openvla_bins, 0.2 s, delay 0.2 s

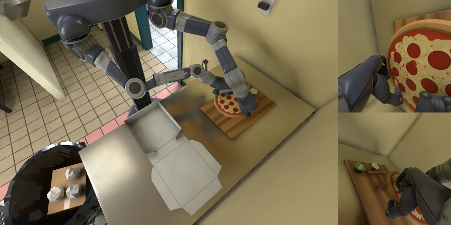R 324 -111 844, 46 54 70, 85 -4 -53, 33, tips 16 13 109, 15 80 110, 6 44 74, -10 40 66, -21 39 59. L 406 -39 791, 61 -5 79, -20 -98 9, 33, tips 15 -14 110, 15 -79 110, 6 -43 74, -10 -40 66, -22 -39 59. Base. Camera 1666, -6 -50 -86

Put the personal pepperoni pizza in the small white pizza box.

128 128 128 128 128 128 86 128 128 128 128 128 129 128 128 128 128 128 128 128 128 128 128 128 128 128 128 128 82 128 128 128 127 127 128 128 128 128 128 128 128 128 128 128 130 99 132
